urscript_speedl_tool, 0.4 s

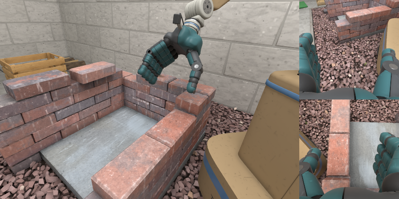R 69 183 494, -38 77 -51, -81 0 59, 138, tips 0 -84 180, 43 80 184, 14 80 184, -14 80 184, -43 80 184. L 167 239 -172, -49 35 80, 85 1 52, 156, tips 0 97 180, 43 -93 183, 14 -93 183, -14 -93 183, -43 -93 183. Camera 581, 2 47 88, 100 -4 0

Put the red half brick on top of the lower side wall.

speedl(in_tool([0.005, 0.003, 0.000, 0.00, 0.02, 0.00]), a=5) # right
rq_move(29) # right
set_thumb([0.000, 0.000, 0.000]) # right
set_index([0.000, 0.000, 0.000]) # right
set_middle([0.000, 0.000, 0.000]) # right
set_ring([0.000, 0.000, 0.000]) # right
set_little([0.000, 0.000, 0.000]) # right
speedl(in_tool([0.000, 0.000, 0.000, 0.00, 0.00, 0.00]), a=5) # left
rq_move(0) # left
set_thumb([0.000, 0.000, 0.000]) # left
set_index([0.000, 0.000, 0.000]) # left
set_middle([0.000, 0.000, 0.000]) # left
set_ring([0.000, 0.000, 0.000]) # left
set_little([0.000, 0.000, 0.000]) # left
